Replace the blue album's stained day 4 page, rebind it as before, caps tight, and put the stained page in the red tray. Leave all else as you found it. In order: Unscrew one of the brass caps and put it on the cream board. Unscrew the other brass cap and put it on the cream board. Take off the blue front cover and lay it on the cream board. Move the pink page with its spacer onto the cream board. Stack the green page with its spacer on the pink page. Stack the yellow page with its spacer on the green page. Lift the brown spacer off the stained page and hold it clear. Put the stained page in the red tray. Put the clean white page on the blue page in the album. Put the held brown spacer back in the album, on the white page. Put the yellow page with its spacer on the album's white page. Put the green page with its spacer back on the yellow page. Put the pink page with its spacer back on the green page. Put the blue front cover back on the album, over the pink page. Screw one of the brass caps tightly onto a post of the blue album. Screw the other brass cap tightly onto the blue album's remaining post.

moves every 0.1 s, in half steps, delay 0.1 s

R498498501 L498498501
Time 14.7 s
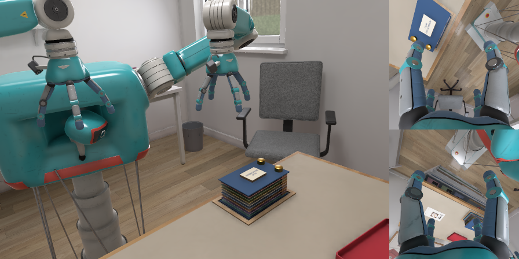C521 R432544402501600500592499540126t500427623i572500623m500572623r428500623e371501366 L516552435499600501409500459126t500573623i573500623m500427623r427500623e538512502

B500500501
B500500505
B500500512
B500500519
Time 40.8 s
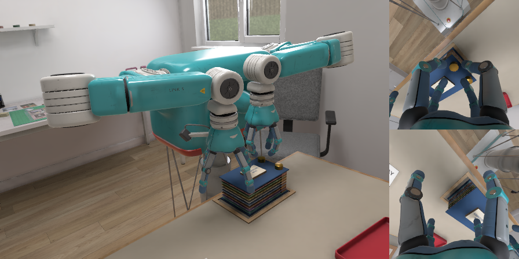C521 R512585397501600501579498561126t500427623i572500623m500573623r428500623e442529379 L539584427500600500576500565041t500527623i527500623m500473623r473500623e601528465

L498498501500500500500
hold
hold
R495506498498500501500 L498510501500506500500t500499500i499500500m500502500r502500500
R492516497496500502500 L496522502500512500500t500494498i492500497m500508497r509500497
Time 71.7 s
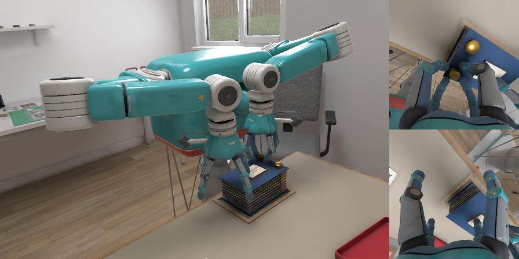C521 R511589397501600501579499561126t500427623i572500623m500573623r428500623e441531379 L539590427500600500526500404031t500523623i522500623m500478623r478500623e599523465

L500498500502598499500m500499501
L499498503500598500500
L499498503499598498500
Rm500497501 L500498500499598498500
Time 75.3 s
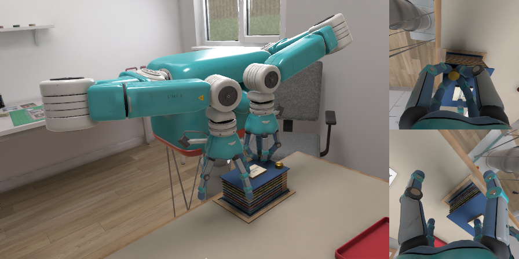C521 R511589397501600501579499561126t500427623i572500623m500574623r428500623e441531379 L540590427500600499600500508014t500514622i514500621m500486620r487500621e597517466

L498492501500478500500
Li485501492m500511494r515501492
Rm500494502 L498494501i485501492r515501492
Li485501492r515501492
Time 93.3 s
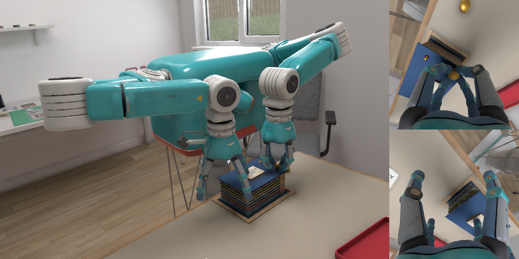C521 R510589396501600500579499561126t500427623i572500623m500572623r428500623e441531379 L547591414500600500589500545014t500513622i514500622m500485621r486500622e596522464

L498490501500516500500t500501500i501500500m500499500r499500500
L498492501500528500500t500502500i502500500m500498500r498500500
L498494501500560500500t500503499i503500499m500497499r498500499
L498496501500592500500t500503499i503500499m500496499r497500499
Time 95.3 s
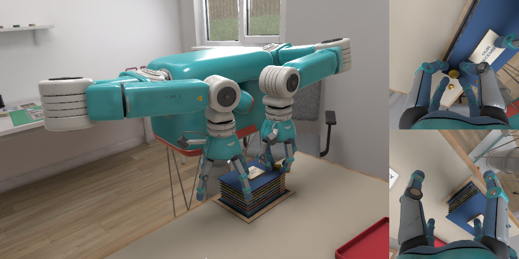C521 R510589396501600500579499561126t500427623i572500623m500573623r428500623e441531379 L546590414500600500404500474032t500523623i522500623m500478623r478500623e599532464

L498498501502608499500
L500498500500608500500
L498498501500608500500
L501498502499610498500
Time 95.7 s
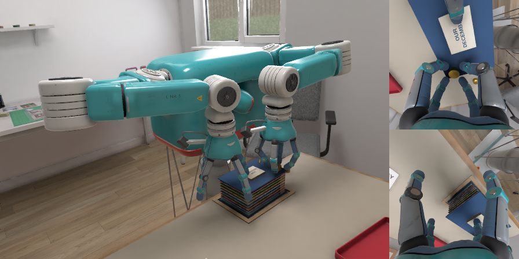C521 R510589396501600500579499561126t500427623i572500623m500573623r428500623e441531379 L546590414500600500415500552032t500523623i522500623m500478623r478500623e599534463

L499498503501608497500
L499498503502608499500
L498498501502608499500
L500498500500610500500
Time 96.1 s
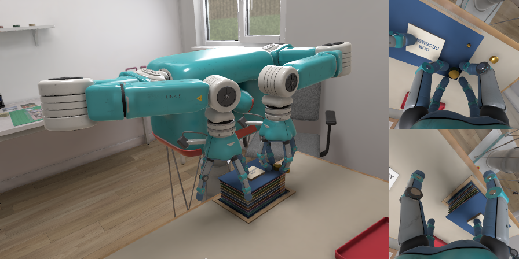C521 R510589396501600500579499561126t500427623i572500623m500573623r428500623e441531379 L546590415500600500480500598032t500523623i522500623m500478623r478500623e599535463

L500498500500608500500
L501496502500602500500
L498496501500562500500
L498498501500522500500
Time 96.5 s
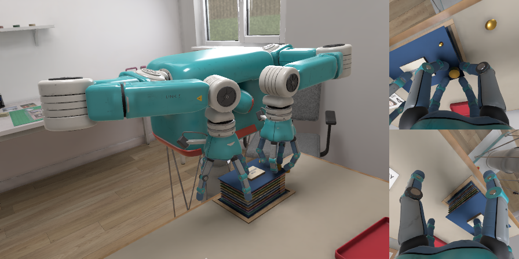C521 R510589396501600500579499561126t500427623i572500623m500573623r428500623e441531379 L546590414500600500557500582032t500523623i522500623m500478623r478500623e600536463

hold
Rm500500499
Lt500497500i496500500m500504500r503500500
L499498503499496498500t500496500m500505500r504500500
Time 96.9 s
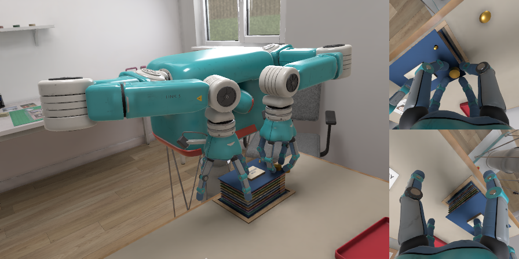C521 R510589396501600500579499561126t500427623i572500623m500573623r428500623e441531379 L546590414500600500564500577032t500523623i522500623m500478623r478500623e600536463

L499500503499494498500t500496500i496500500m500505500
L498500501500492500500t500496500i495500500m500505500r504500500
L500498500500488500500t500496500i495500500m500505500r504500500
L500498500500478500500i498500500m500502500r502500500
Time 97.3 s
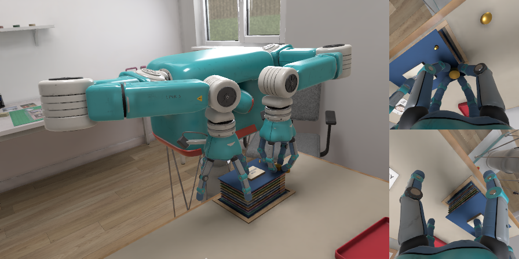C521 R510589396501600500579499561126t500427623i572500623m500573622r428500623e441531379 L546590414500600500561500579022t500518623i518500623m500483623r482500623e599536463

L499498503500464500500t500496498i494500497m500507496r506500497
Rm500500501 L499498503500434500500t500492495i487500493m500514492r513500493
L500498500498408501500t500488493i482500490m500519489r519500490
L498496501498396501500t500493497i489500495m500512494r512500495
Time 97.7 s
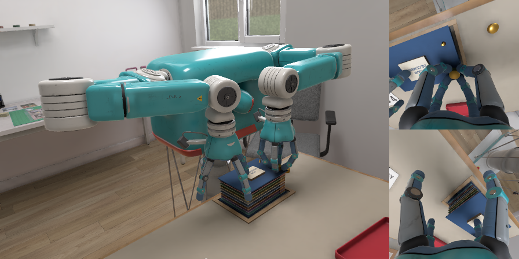C521 R510589396501600500579499561126t500427623i572500623m500573622r428500623e441531379 L546591414500600500534500594016t500515622i514500622m500486622r485500622e599535463

L499494503498394501500t500493497i490500495r511500495
L498496501498394501500m500512494
L498496501499394503500t500492496i489500494r512500494
L499496503499392503500m500513493r513500493e499504498
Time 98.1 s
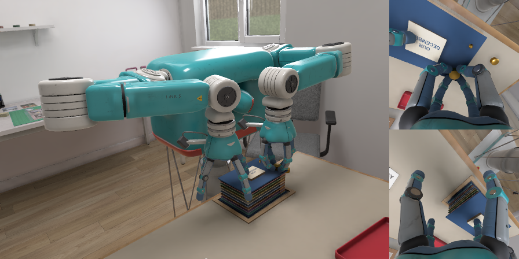C521 R510589396501600500579499561126t500427623i572500623m500573623r428500623e441531379 L546591414501600500457501590015t500515622i514500622m500486622r485500622e599534463

L499496503500392500500i488500494
L496496502500392500500m500514493
L496496502498394501500t500491496i487500493r513500493
L496496502498394501500t500491495i486500492m500515491r515500492
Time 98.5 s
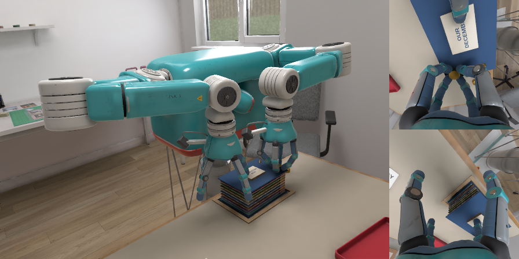C521 R510589396501600500579499561126t500427623i572500623m500573623r428500623e441531379 L547591414501600500405500530015t500515622i514500622m500486622r485500622e599534463

L498496501498394501500t500490494i484500491m500517490r516500491
L496496502498394501500
L496494502498392501500
L496494502498392501500
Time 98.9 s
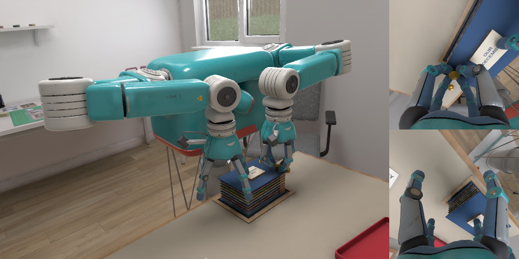C521 R511589396501600500579499561126t500427623i572500623m500573623r428500623e441531379 L547591414501600500412500453014t500514622i514500622m500486622r486500622e599533463

L498496501498394501500
L498496501499394503500
L498494501499392503500
L497494499498394501500
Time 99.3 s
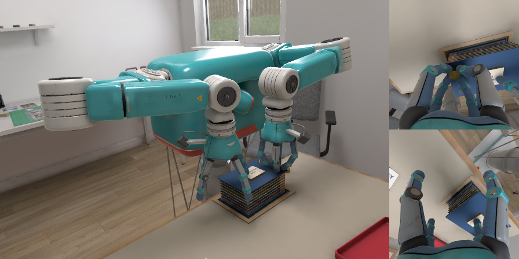C521 R511589396501600500579499561126t500427623i572500623m500573623r428500623e441531379 L547591415500600500484500401014t500514622i514500622m500487622r486500622e599531464

L497494499500394500500
L498494501500394500500
L498496501498392501500
L498496501498392501500
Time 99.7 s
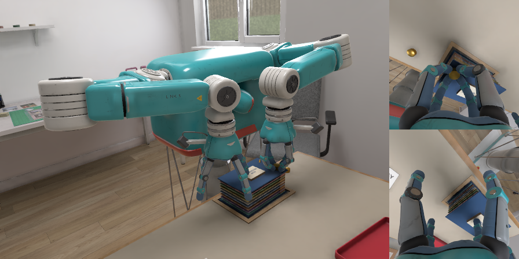C521 R510589396501600500579499561126t500427623i572500623m500573623r428500623e441531379 L546591415500600500551500414015t500514622i514500622m500487622r486500622e598529464

L498494501498394501500
L498494501500394500500
Rm500500499 L498496501500392500500
L498496501498392501500
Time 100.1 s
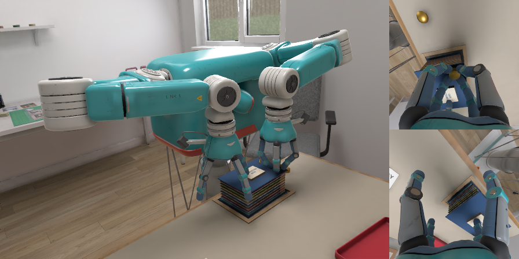C521 R510589396501600500579499561126t500427623i572500623m500573623r428500623e441531379 L546591415500600500597500478015t500515622i514500622m500487622r486500622e598527464

L498494501498402501500
L498494501500438500500
hold
Rm500500501 L498496501500496500500
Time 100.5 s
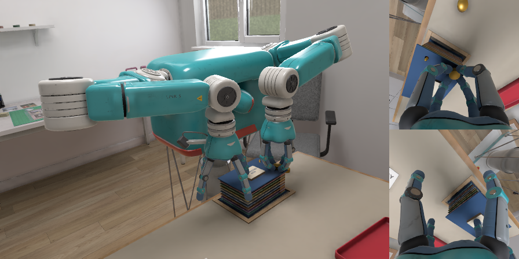C521 R510589396501600500579499561126t500427623i572500623m500573622r428500623e441531379 L546591414500600500590500543014t500515622i514500622m500487622r486500622e597524464

hold
hold
L498492501500504500500t500492496i488500494m500512494r512500494
L498490501500508500500t500497499i496500498m500504498r504500498
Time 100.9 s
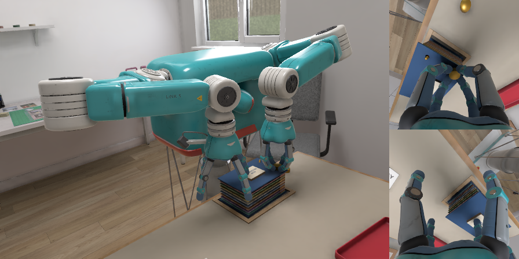C521 R510589396501600500579499561126t500427623i572500623m500573623r428500623e441531379 L546591414500600500589500545014t500515622i514500622m500487622r486500622e597524464

L498492501500514500500t500501500i501500500m500499500r499500500
L501494502500528500500t500502500i502500500m500498500r498500500
L501494502500560500500t500503500i503500500m500497500r497500500
L498496501499590498500t500503499i503500499m500497499r497500499
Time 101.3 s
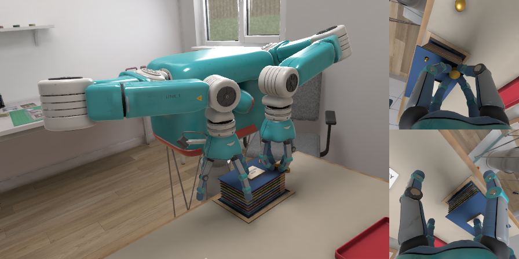C521 R510589396501600500579499561126t500427623i572500623m500573623r428500623e441531379 L546590414500600500594500533019t500517622i516500623m500485622r483500622e597524464

L498498501501606497500
L499500503502608499500t500501500
L501498502502608499500t500501501i503500501m500496501r498500501
L501498502500608500500t500502501i503500501r498500501
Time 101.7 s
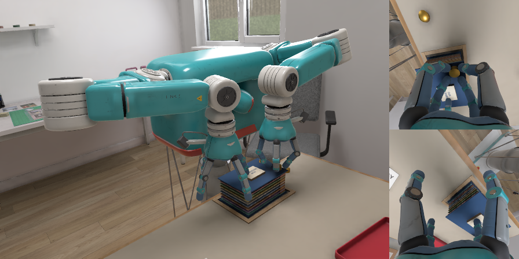C521 R510589396501600500579499561126t500427623i572500623m500573623r428500623e441531379 L546590414500600500592500460024t500520622i518500622m500482621r481500621e598527464

Rm500499500 L499498503500608500500i503500501m500496501r498500501
L500498500499610498500r498500501
L500498500499610498500i502500501
L498498501502610499500t500501501
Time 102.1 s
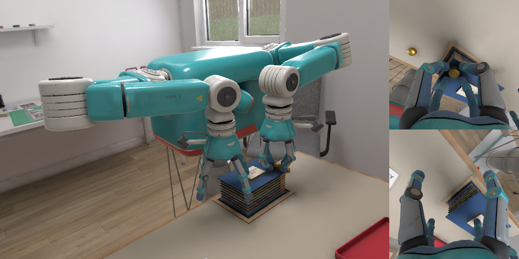C521 R511589396501600500579499561126t500427623i572500623m500573623r428500623e441531379 L546590414500600500534500406030t500522623i521500623m500478623r479500622e599529464

Rm500499501 L499498503502608499500
L499498503500608500500
L500496500500608500500
L500496500499610498500
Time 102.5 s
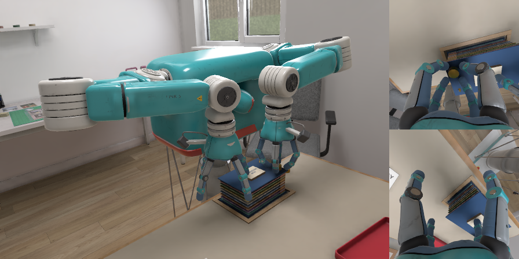C521 R510589396501600500579499561126t500427623i572500623m500573623r428500623e441531379 L546590415500600500454500411032t500523624i522500623m500478623r478500623e599531464

L498498501499610498500
L499498503502610499500
L499498503502608499500
L498498501500610500500
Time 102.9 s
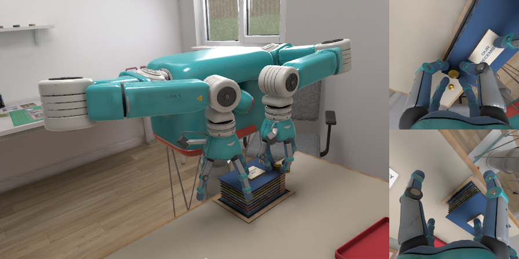C521 R510589396501600500579499561126t500427623i572500623m500573623r428500623e441531379 L546590414500600500404500474032t500523624i522500623m500478623r478500623e599533464

L498498501500608500500
L501498502501608497500
Rm500498500 L501498502501610497500
L498496501502608499500
